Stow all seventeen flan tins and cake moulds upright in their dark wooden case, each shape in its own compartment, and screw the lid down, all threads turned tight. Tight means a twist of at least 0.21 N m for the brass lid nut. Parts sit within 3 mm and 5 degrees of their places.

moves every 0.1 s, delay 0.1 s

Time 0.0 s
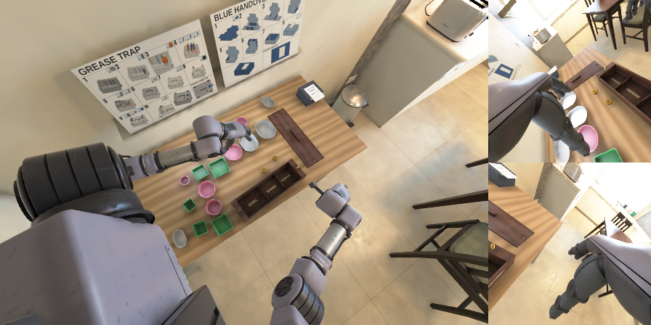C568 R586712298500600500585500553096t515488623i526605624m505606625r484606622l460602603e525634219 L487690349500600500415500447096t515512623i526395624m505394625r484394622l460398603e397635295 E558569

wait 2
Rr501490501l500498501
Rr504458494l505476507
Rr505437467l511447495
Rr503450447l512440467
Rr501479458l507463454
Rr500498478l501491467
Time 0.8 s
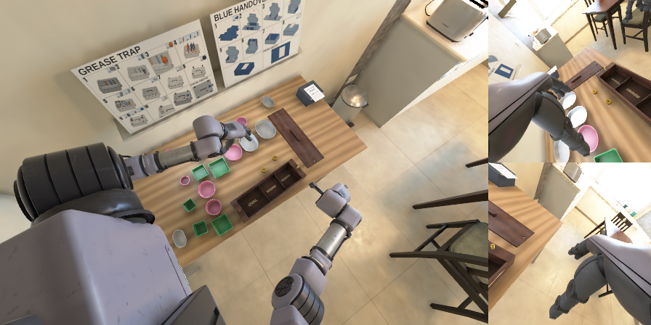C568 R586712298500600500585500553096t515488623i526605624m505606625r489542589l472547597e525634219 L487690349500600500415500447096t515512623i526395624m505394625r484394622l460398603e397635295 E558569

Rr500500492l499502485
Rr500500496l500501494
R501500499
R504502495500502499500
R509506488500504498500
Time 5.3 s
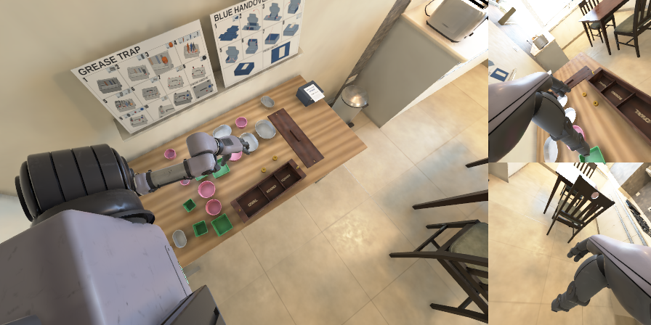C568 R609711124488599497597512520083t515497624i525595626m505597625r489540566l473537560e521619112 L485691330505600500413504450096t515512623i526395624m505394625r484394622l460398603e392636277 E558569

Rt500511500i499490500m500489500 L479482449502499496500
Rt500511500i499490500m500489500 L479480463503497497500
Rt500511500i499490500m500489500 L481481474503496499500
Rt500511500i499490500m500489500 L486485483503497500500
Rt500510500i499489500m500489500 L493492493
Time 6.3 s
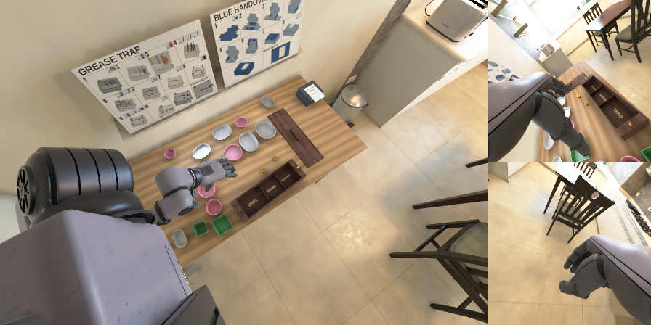C568 R609711124488599497597512520020t515529624i522564626m505565625r489540566l473537560e521619112 L472680304510599507416512448096t515512623i526395624m505394625r484394622l460398603e386624237 E558569

Rt501511497i499494498m500494498r500500498l500500498 B500500501
Rt500502500i500500499m500499500r500500499l500500499 B501500505
B502499511
Ri500503501r500500501l500500501 B503499517
B503498523
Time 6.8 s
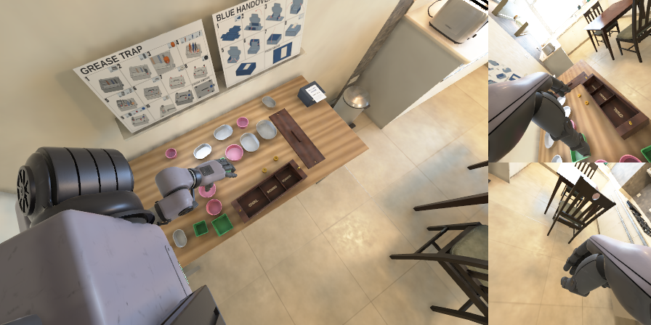C568 R610711126488599497597512522015t515532624i522562625m505562625r489540565l473537559e523619114 L472680304510599507416512447096t515512623i526395624m505394625r484394622l460398603e387624235 E558569

B504498529
B505498535
B506498541
B507497545
B508497551
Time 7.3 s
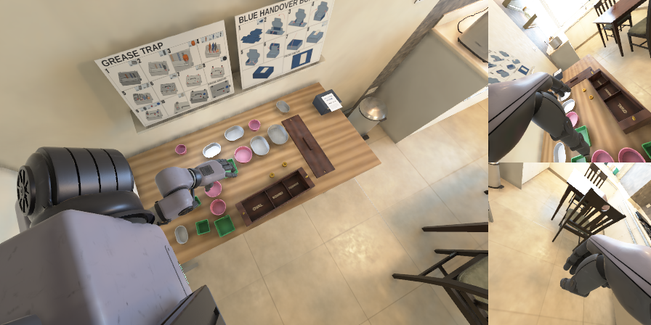C569 R616713122488599497597512523016t515531624i522563626m505562625r489540566l473537560e531621110 L476682300510599507417513446096t515512623i526395624m505394625r484394622l460398603e391625229 E558569

B508497555
B509497560
B510496564
B510496569
B510496571
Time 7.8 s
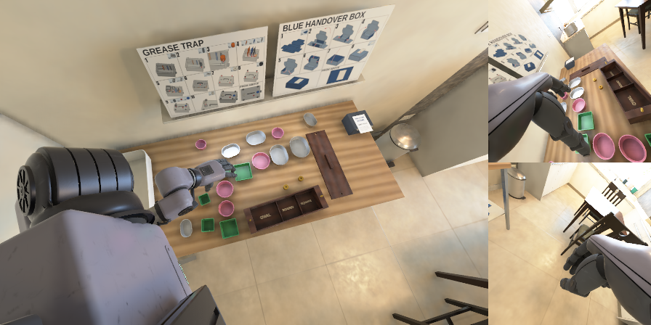C570 R621714124488599497596512523016t515531624i522563626m505562625r489540566l473537560e533622109 L479683300510599507417512445096t515512623i526395624m505394625r484394622l460398603e395626230 E558569

B511496574
B512496577
B513495581
B513495584
B513495586
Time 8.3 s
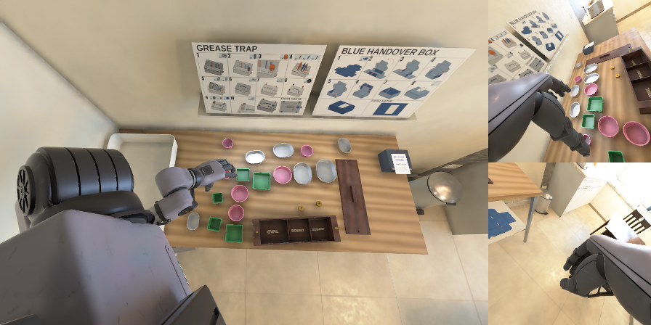C569 R619712121488599497597512523016t515531624i522563626m505562625r489540566l473537560e531620107 L478681298511599507417513446096t515512623i526395624m505394625r484394622l460398603e393624228 E558569

B513496587
B513496589
B513495587
B513495589
B514495589
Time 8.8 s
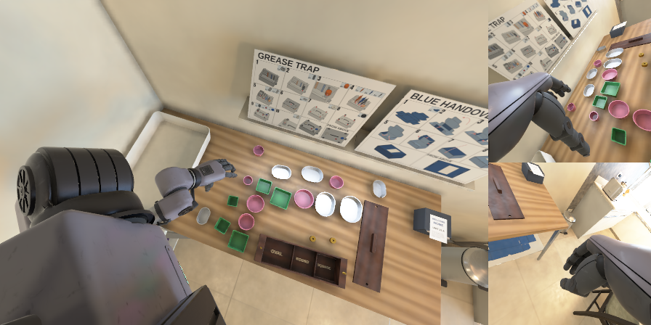C569 R622715132488599496595512528016t515531624i522563626m505562625r489540566l473537560e539622117 L473683302510599507420512441096t515512623i526395624m505394625r484394622l460398603e392627226 E558569

B513495586
B513495588
B513496585
B513496582
B512495581
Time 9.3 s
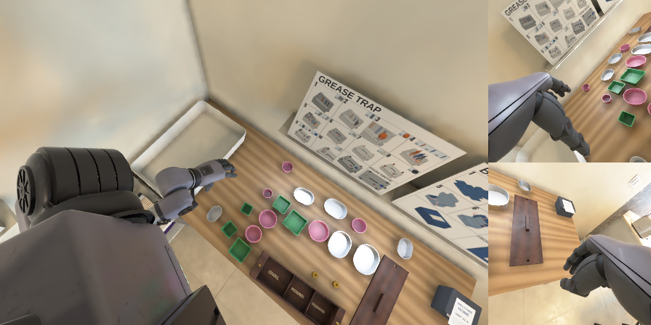C569 R619713127488599497596512523016t515531624i522563626m505562625r489540566l473537560e531621113 L477682303511599507417513445096t515512623i526395624m505394625r484394622l460398603e393626233 E558569

B512495579
B511496575
B511496573
B510496568
B510496565
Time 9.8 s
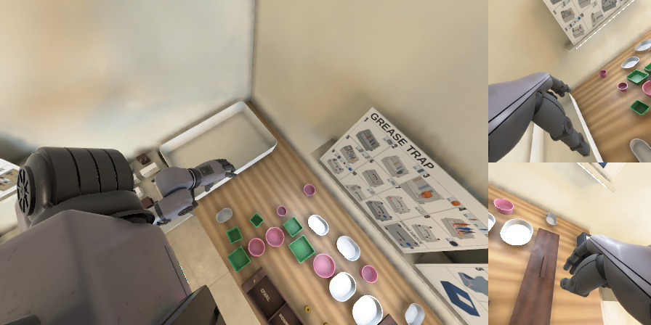C569 R618710125488599497597512523016t515531624i522563626m505562625r489540566l473537560e530618112 L477679303511599507417513446096t515512623i526395624m505394625r484394622l460398603e393622233 E558569

B509497559
B508497556
B508497552
B507497546
B506498540
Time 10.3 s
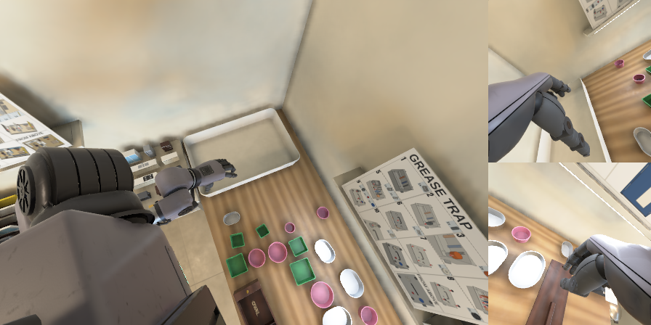C569 R614712124488599497596512523016t515531624i522563626m505562625r489540566l473537560e529620111 L472681300510599507417513445096t515512623i526395624m505394625r484394622l460398603e388624229 E558569

B505498534
B504498529
B503498524
B503499518
B502499512
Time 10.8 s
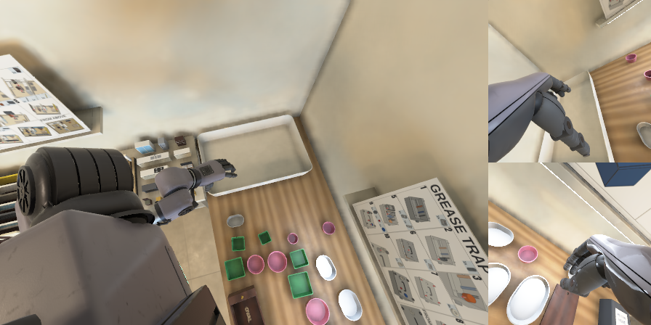C569 R617713124488599497597512522016t515531624i522563626m505562625r489540566l473537560e529621111 L478682302511599507416513447096t515512623i526395624m505394625r484394622l460398603e393625234 E558569

R500500500
hold
hold
hold
hold
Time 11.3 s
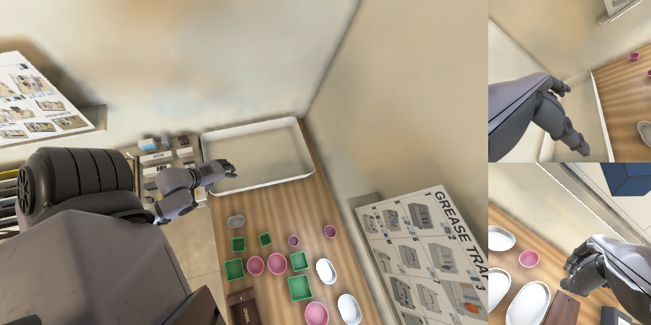C569 R614714120488599497597512521016t515531624i522563626m505562625r489540566l473537560e526622108 L476683299510599507416512447096t515512623i526395624m505394625r484394622l460398603e391627231 E558569

E491500
E471500
E442499
E410499
E380498
E358498
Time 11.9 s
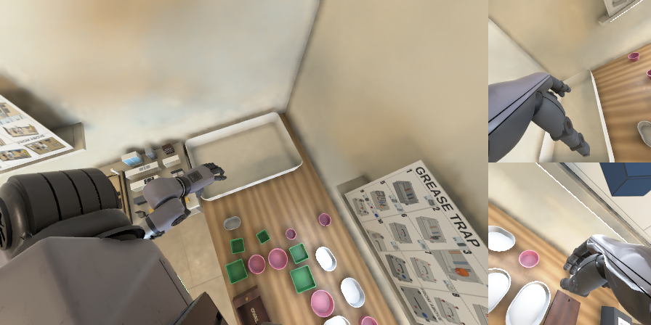C568 R630714139489599496593512534016t515531624i522563626m505562625r489540566l473537560e544622116 L470683299509599508424512436096t515512623i526395624m505394625r484394622l460398603e394626220 E544569

E342498
E336498
E338498
E348498
E368498
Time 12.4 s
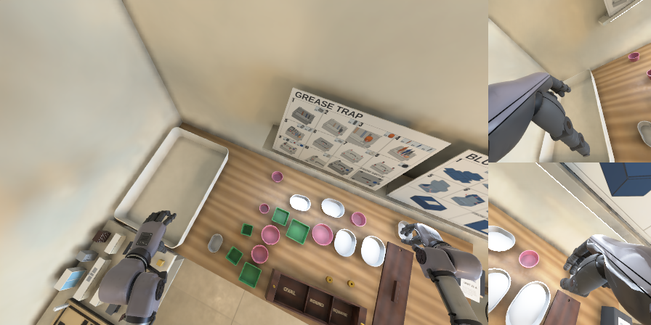C568 R659714261495599489543512590016t515531624i522563626m505562625r489540566l473537560e615622184 L433683262501599512490512401096t515512623i526395624m505394625r484394622l460398603e434626153 E496568

E396499
E428499
hold
hold
hold
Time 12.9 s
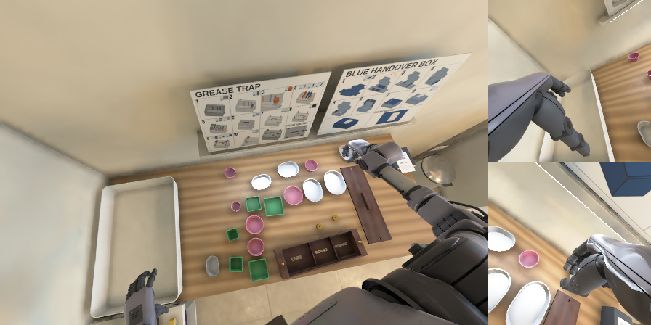C568 R619714344502599488485512598016t515531624i522563626m505562625r489540566l473537560e626622256 L431683218494599511548512413096t515512623i526395624m505394625r484394622l460398603e494626128 E470568

hold
hold
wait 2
R500501500 L500501500
R500505500e500505500 L500505500e500505500
R500511500e500511500 L500511500e500512500
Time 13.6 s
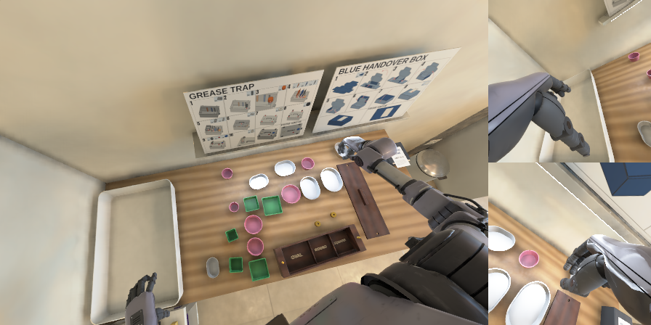C568 R615714349503599488481512597016t515531624i522563626m505562625r489540566l473537560e625622261 L432683215494599511551512415096t515512623i526395624m505394625r484394622l460398603e498626128 E469568

R500518500e500518500 L500518500e500518500
R500523500e498523500 L500523500e500521500
R500527500e496527500 L500527500e500523500
R500526500e497525500 L500525500e500522500
R500523500e499523500 L500522500e500521500
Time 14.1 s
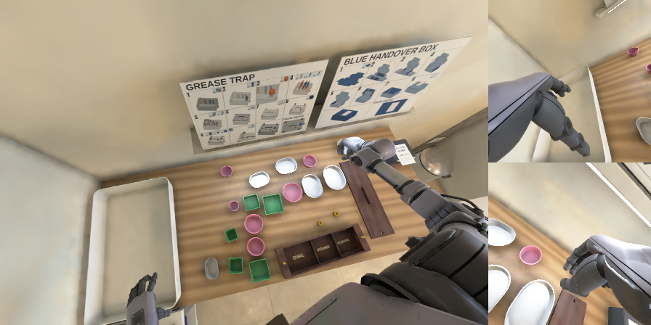C568 R612715348502599488481512597016t515531624i522563626m505562625r489540566l473537560e621623260 L429684215494599511551512415096t515512623i526395624m505394625r484394622l460398603e495626128 E469568

R500521500e500521500 L500521500e500521500
R500518500e502519500 L500519500e500520500
R500519500e501520500 L500520500e500521500
R500522500e500522500 L500521500e500521500
R500522500e500521500 L500521500e500521500
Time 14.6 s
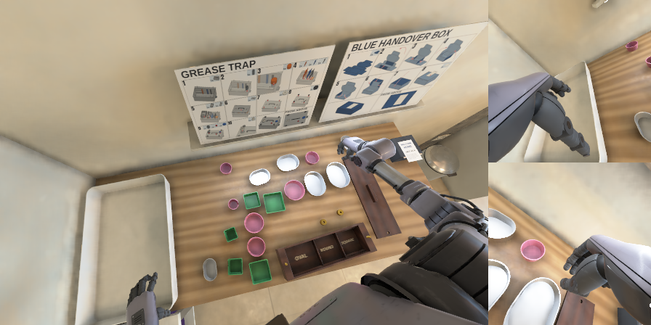C568 R621715345502599488481512597016t515531624i522563626m505562625r489540566l473537560e630622257 L439684212494599511551512415096t515512623i526395624m505394625r484394622l460398603e505625125 E469568

R500521500e500521500 L500522500e500522500
R500520500e501521500 L500521500e500521500
R500521500e500521500 L500520500e500521500
R500519500e502519500 L500518500e500521500
R500515500e505515500 L500515500e500520499
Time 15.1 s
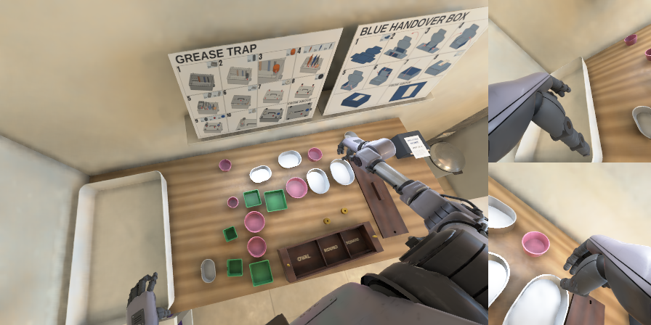C567 R614717348502599488480512597016t515531624i522563626m505562625r489540566l473537560e624624260 L433685213493599511552512415096t515512623i526395624m505394625r484394622l460398603e500628127 E469568

R501507500e505508500 L500508500e500512499
hold
hold
R499501500 L500501500
hold
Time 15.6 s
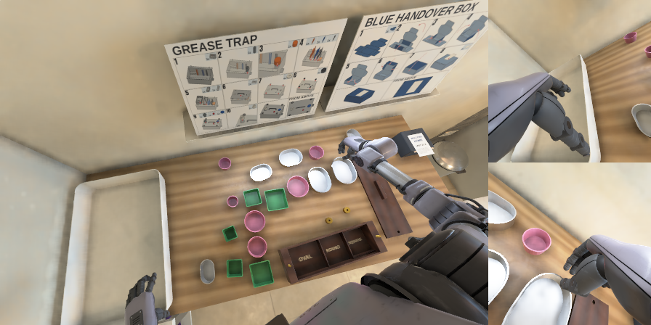C568 R619714346503599488480512597016t515531624i522563626m505562625r489540566l473537560e631621258 L438682210493599511552512416096t515512623i526395624m505394625r484394622l460398603e506626124 E469568

R500501500
R500505501
R500511502500499500500
R499517502
R499521502
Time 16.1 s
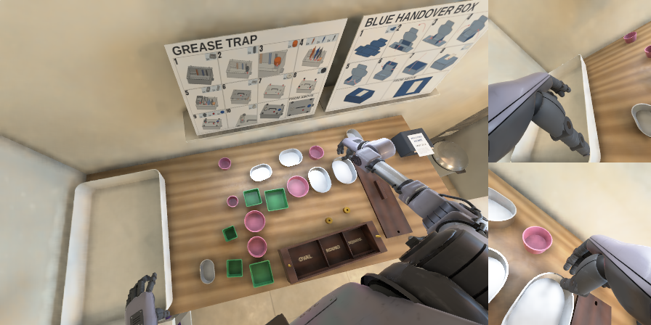C568 R619718347503599488479512597016t515531624i522563626m505562625r489540566l473537560e627625259 L438683210493599510552512416096t515512623i526395624m505394625r484394622l460398603e506626124 E469568

R499520501
R500515500
R501510499
hold
R500501500
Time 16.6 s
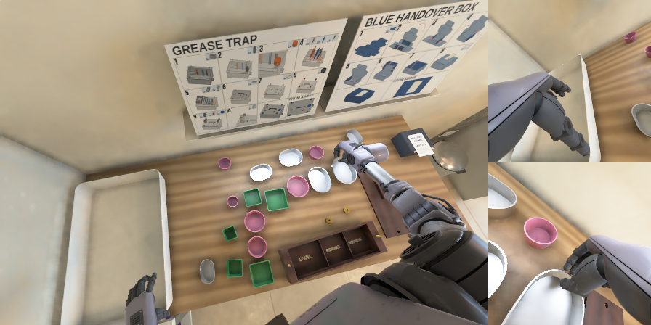C568 R619725347503599488479512597016t515531624i522563626m505562625r489540566l473537560e621630260 L438683210493599510552512416096t515512623i526395624m505394625r484394622l460398603e506626124 E469568

hold
Rt500501500i500499500m500499500
Rt500504500i500495500m500496500
Rt500506500i499494500m500495500
Ri499494500m500495500
Rt500505500i499494500m500495500
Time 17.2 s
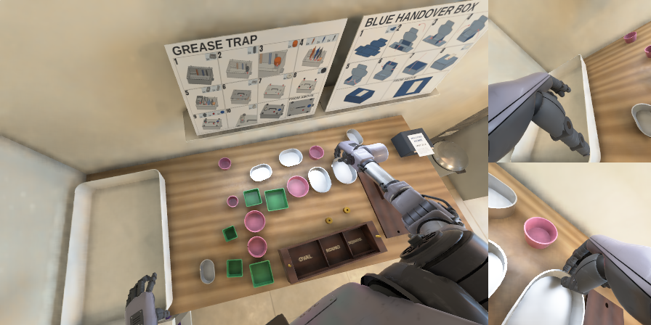C568 R619725347503599488479512597007t515536625i521558626m505558625r489540566l473537560e621630260 L438683210493599511552512416096t515512623i526395624m505394625r484394622l460398603e506626124 E469568

Rt500505500i499494500m500495500
Rt500505500m500494500
Rt500502499m500499499
Rt502517492i499489495m500493495r500500498l500500498
R500493500500502500500t504531483i499482491m500487491r500500497
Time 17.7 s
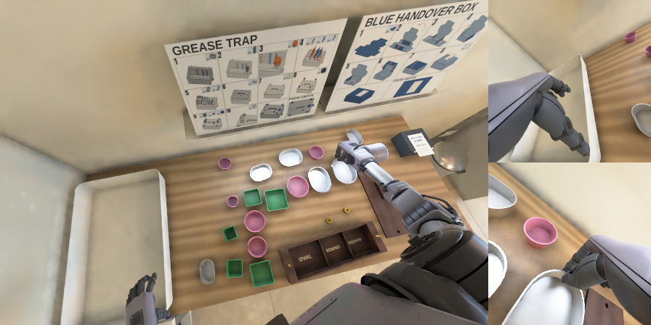C568 R619725347503599488479512597000t515539625i521553626m505553625r489540566l473537560e621630260 L438683210493599511552512416096t515512623i526395624m505394625r484394622l460398603e506626124 E469568

R500481499500505500500t506538477i498478488m500483489r500500497l500500497
R501468496499510500500t506537478m500484490r500500497
R500458490499518500500t506536479r500500497l500500498
R497458482499524500500r500500497l500500498
R494465474499528501500t507536479r500500497l500500498
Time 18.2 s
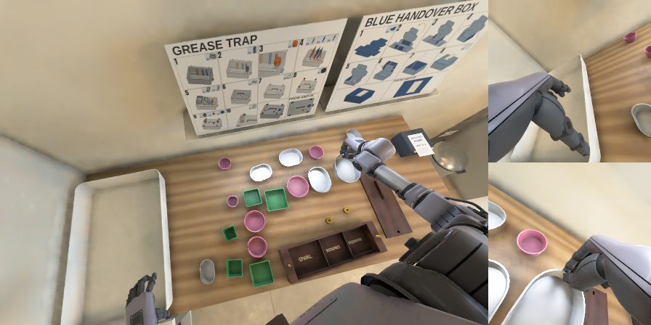C568 R619708343500599487504513599000t514542623i521552625m505551624r489540561l473537555e635617255 L438683210494599511552512416096t515512623i526395624m505394625r484394622l460398603e505626124 E469568

R493474468499531501500
R494481463499534501500r500501497l500501498
R494489461499535501500
R493494459499536501500
R493498457499536501500m500484491r500501499l500501498
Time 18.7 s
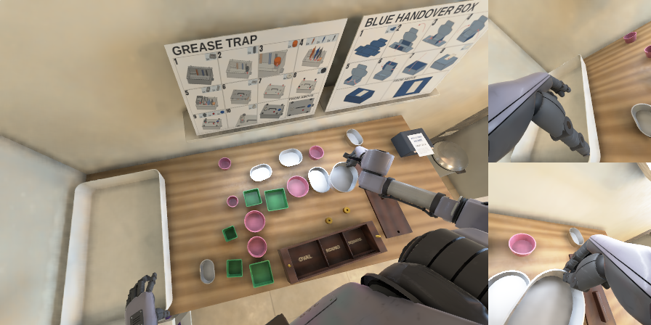C568 R615699324491599490559514579000t514542623i521552625m505551624r488541557l473538553e644605249 L438683210493599511552512416096t515512623i526395624m505394625r484394622l460398603e506626124 E469568

R493500455498534501500
R493501453498531501500
R493501453499526501500r500501499l500501499
R493501459499521501500
R495501468498515501500
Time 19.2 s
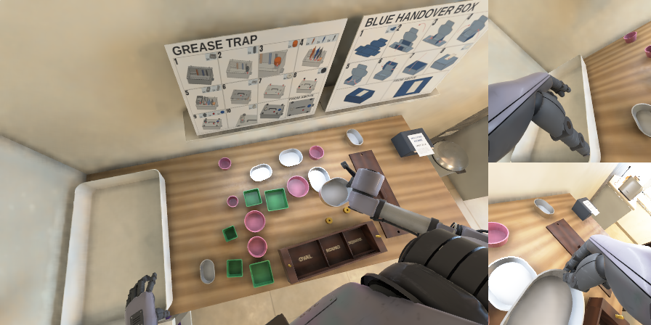C568 R611699301485599495590515540000t514542623i521552625m505551624r488542555l472540551e641611234 L438683210493599510552512416096t515512623i526395624m505394625r484394622l460398603e506626124 E469568

R496501480499508500500
R498500491499503500500
hold
R501500501
hold
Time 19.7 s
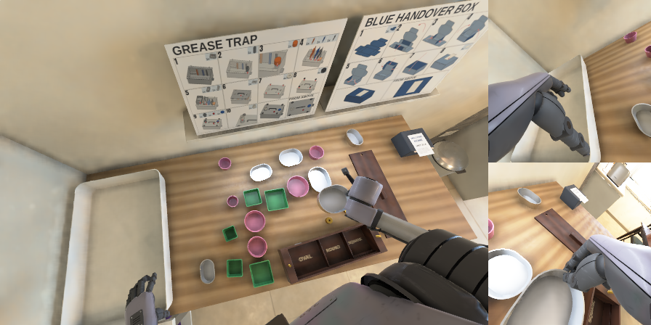C568 R610699296485599496593516533000t514542623i521552625m505551624r488543555l472540551e640613230 L438683210493599511552512416096t515512623i526395624m505394625r484394622l460398603e506626124 E469568

B498503500
B493510500
B486521501
B479532502
B472542502
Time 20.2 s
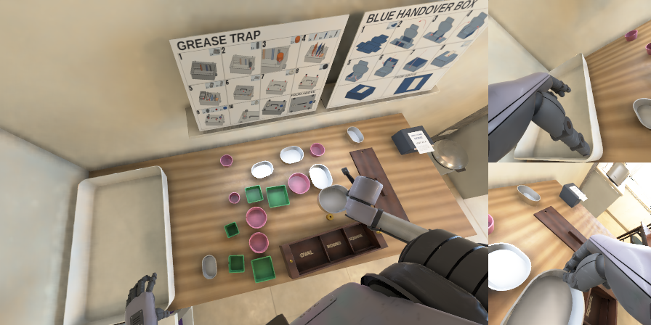C567 R606697295485599495593516532000t514542623i521552625m505551624r488543555l472540551e635612229 L433681211493599511551512415096t515512623i526395624m505394625r484394622l460398603e499625124 E469568

B467549503
B465553503
B465554503
B465553502
B468549502
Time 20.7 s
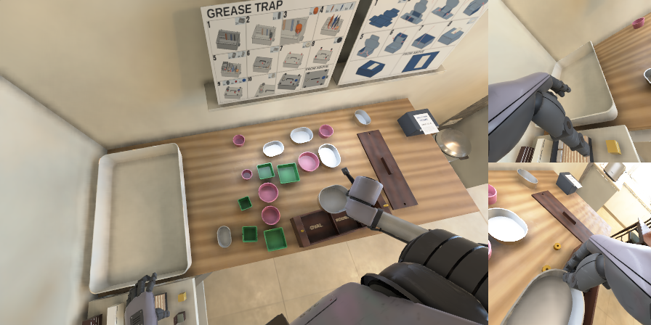C568 R602698293485599496594516530000t514542623i521552625m505551624r488543555l472540551e632612230 L428682213494599511550512414096t515512623i526395624m505394625r484394622l460398603e495626128 E469568

B472542502
Rt508536479i498477488m500485491 B478533502
B486521501
B493511501
hold
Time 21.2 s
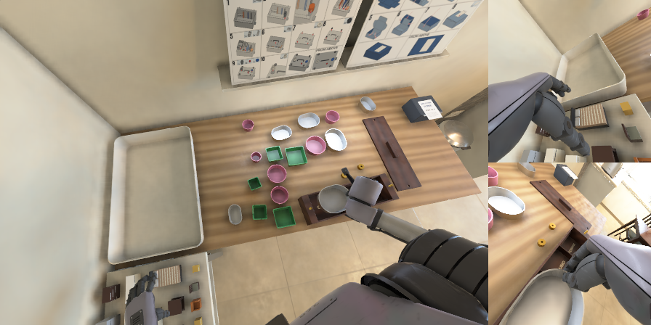C567 R607699297485599495593516532000t515542623i521552625m505551624r488543555l472540551e637613233 L435683214493599511551512415096t515512623i526395624m505394625r484394622l460398603e502626128 E469568

hold
hold
hold
hold
hold
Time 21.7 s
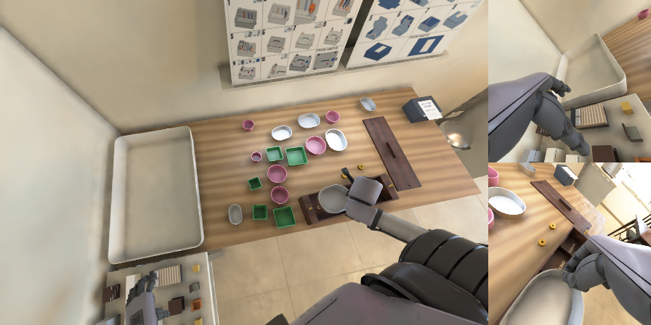C567 R608699298485599495593516532000t515542623i521552625m505551624r488543555l472540551e637613233 L435683214493599511551512415096t515512623i526395624m505394625r484394622l460398603e502626128 E469568

hold
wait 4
R500506498501501498500
R500513496502502495500
R498519494502503495500
R499521495502502495500
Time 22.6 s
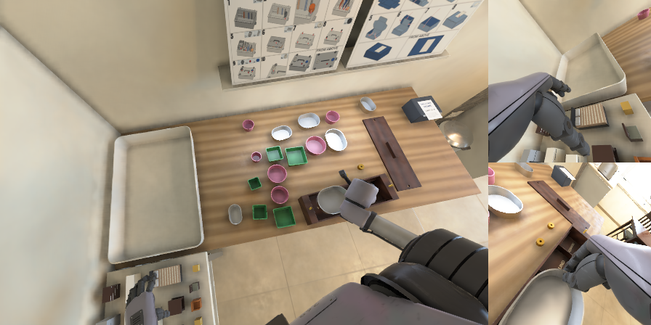C568 R604706297489599497595511530000t515542623i521552625m505551624r488543555l472540551e628622228 L431686214493599510551512415096t515512623i526395624m505394625r484394622l460398603e497630128 E469568

R500522497502501496500m500486492
R500523498501501497500
R499522498
R499521499
R500517500
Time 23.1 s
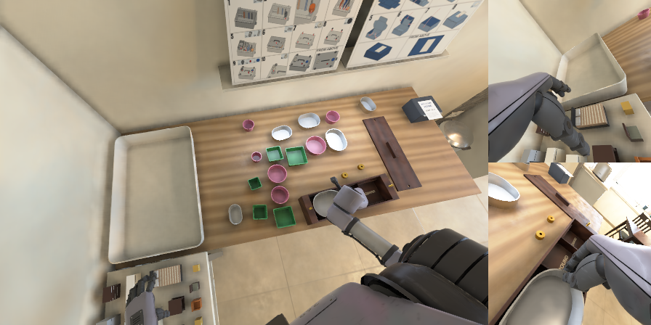C568 R604718296494600499596506528000t515542623i521552625m505551624r488543555l472540551e614635220 L431686215493599511551512415096t515512623i526395624m505394625r484394622l460398603e497630128 E469568

R500512500
R500506500
R500502500
hold
hold
hold
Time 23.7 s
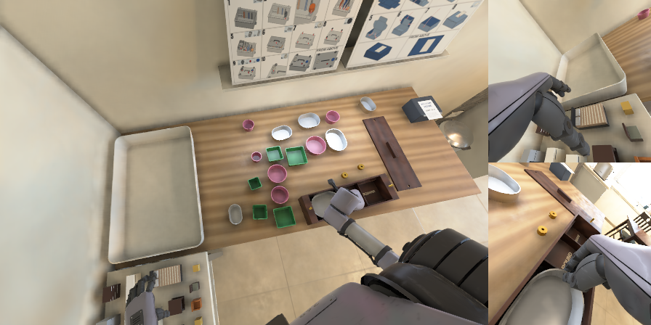C568 R604722296494600499596506528000t515542623i521552625m505551624r488543555l472540551e610638220 L431686215494599511551512415096t515512623i526395624m505394625r484394622l460398603e497630128 E469568

hold
R501500501
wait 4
R500501500i498476487
R500504499
R500505499
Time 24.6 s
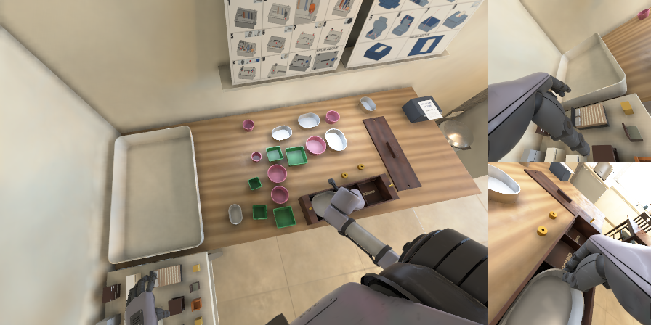C568 R604722296494600499596506528000t515542623i521552625m505551624r488543555l472540551e610638220 L431686215494599511551512415096t515512623i526395624m505394625r484394622l460398603e497630128 E469568

R500505500
R500500500
Rm500487493
hold
hold
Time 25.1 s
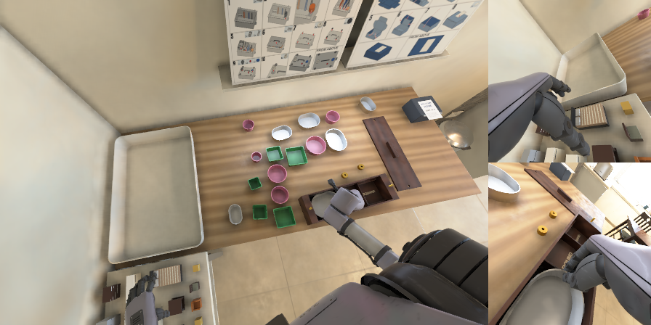C568 R604723296494600499596506528000t515541623i521551625m505551624r488543555l472540551e610638220 L431686215493599511551512415096t515512623i526395624m505394625r484394622l460398603e497630128 E469568

hold
hold
Rt504524489i499485493m500492496
Rt501504499i500497499m500499499
Rt500499500i500501500m500501500
hold
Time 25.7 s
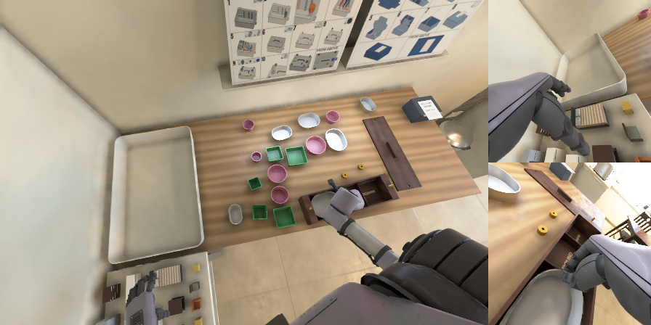C568 R604723296494600499596506528000t515540624i521552625m505551625r488543555l472540551e610638220 L431686215494599511551512415096t515512623i526395624m505394625r484394622l460398603e497630128 E469568

Ri500501500m500501500
Rt500500499i500501500m500501500
Rt500497500i500505500m500504500
Rt500493500i501512500m500507500r500498504l500499504
Rt500493500i501511499m500507500r500497506
Rt500497501i500505500m500505501r500498508l500499505
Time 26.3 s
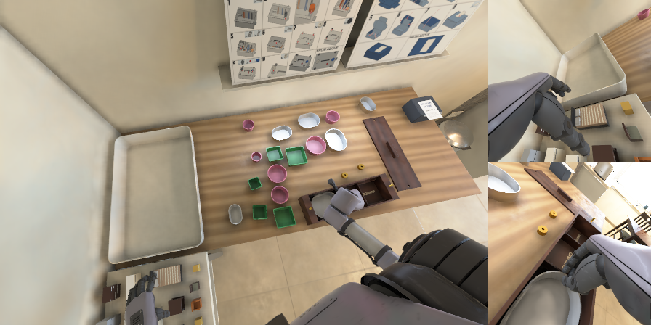C568 R604723296494600499596506528007t515535624i521558625m505556625r488542556l472540551e610638220 L431686215494599511551512415096t515512623i526395624m505394625r484394622l460398603e497630128 E469568

R500495500i500499500l500499505
R500484500r500500504
R499476503500499500500l500499503
R495476509500496500500r500500502
R488479518500492500500
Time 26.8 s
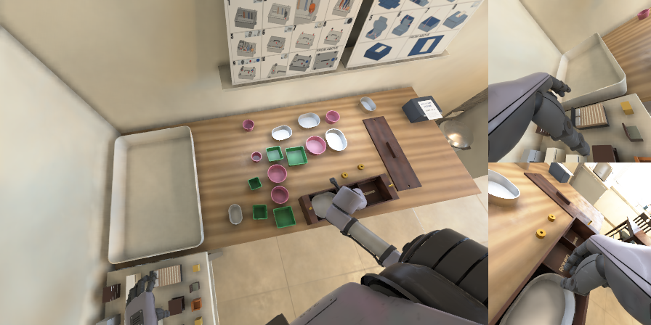C568 R603716297494600499595506530014t515532625i522562625m505561625r489540565l473538559e615635221 L431686215494599511551512415096t515512623i526395624m505394625r484394622l460398603e497630128 E469568

R480485530500487500500
R473490540500481501500
R471494544499477501500
R472497543499475501500
R472499542499472501500
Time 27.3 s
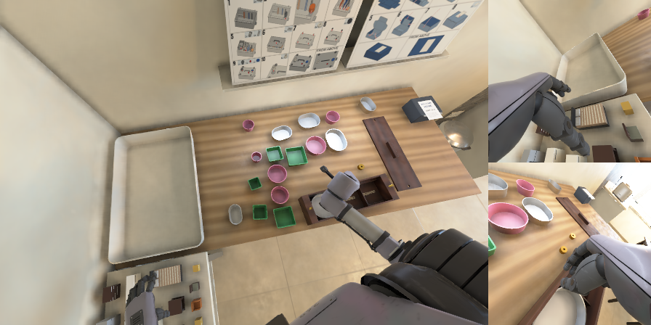C568 R593710312494600497584507554014t515532625i522561625m505561625r489540566l473537559e611639229 L431686215493599511551512415096t515512623i526395624m505394625r484394622l460398603e497630128 E469568

R473500540500471501500
R474500540500469501500
R474500540499469501500
R474499540499470501500
R473500541499471501500
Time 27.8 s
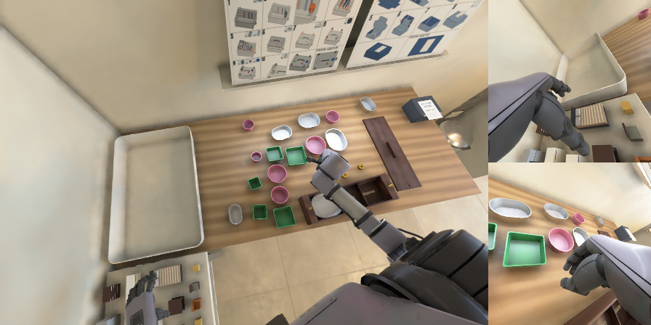C568 R578710336496600491539510591014t515532625i522561625m505561625r489540566l473537559e602645245 L431686215493599511551512415096t515512623i526395624m505394625r484394622l460398603e497630128 E469568

R471502543499472500500
R471504543500475500500
R472508541500479500500
R477512535500484500500
R484514523500489500500
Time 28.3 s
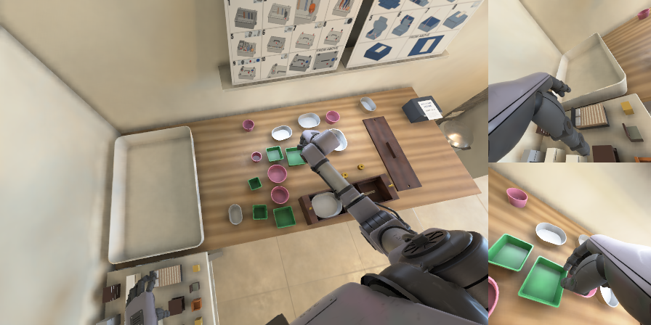C568 R564712356501599488498512599014t515532625i522561625m505561625r489540566l473537559e590648261 L431686215493599511551512415096t515512623i526395624m505394625r484394622l460398603e497630128 E469568

R491513512500493500500
R497509504
R499504502
hold
hold
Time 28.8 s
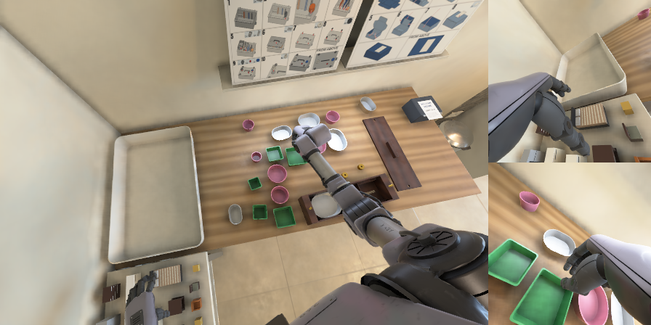C568 R559717363502599488487512598014t515532625i522561625m505561625r489540566l473537559e582649268 L431686215493599511551512415096t515512623i526395624m505394625r484394622l460398603e497630128 E469568

hold
hold
hold
R500500499
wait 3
R500507499
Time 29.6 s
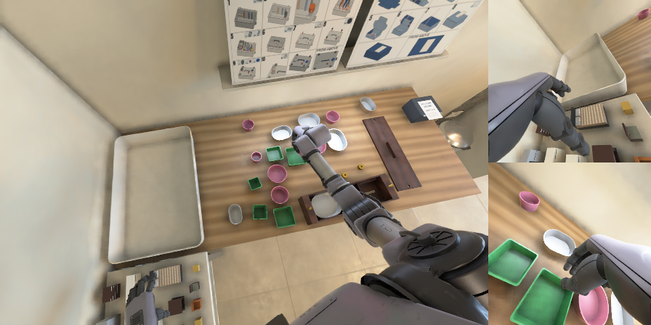C568 R560717363502599488487512598014t515532625i522561625m505561625r489540566l473537559e582649268 L431686215494599511551512415096t515512623i526395624m505394625r484394622l460398603e497630128 E469568

R501515499500499500500
R500520498
R500519499
R500516500
R500513500
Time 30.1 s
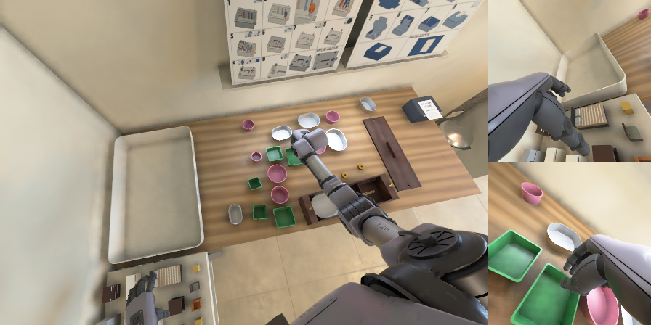C568 R560725362502599488486512598014t515532625i522561625m505561625r489540566l473537559e579649268 L431686215493599511551512415096t515512623i526395624m505394625r484394622l460398603e497630128 E469568

R500507500
hold
hold
Rt500503500m500498500
Rt500507500i500496501m500495500
Rm500495500
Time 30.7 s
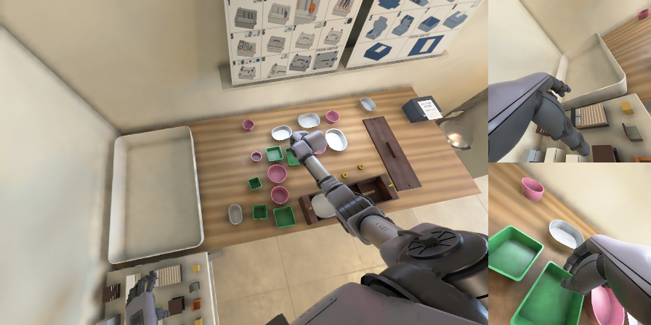C568 R560728362502599488486512598012t515534625i522561625m505560626r489540566l473537559e577649269 L431686215494599511551512415096t515512623i526395624m505394625r484394622l460398603e497630128 E469568

Rt500506500i500495500m500494500
Rt500506499i499493499m500494499
Rt500503499m500496499
R500498500t502517494i499492497m500493496r500500498l500500499
R501488500500497500500t505532484i499487493m500487492r500500497l500500497
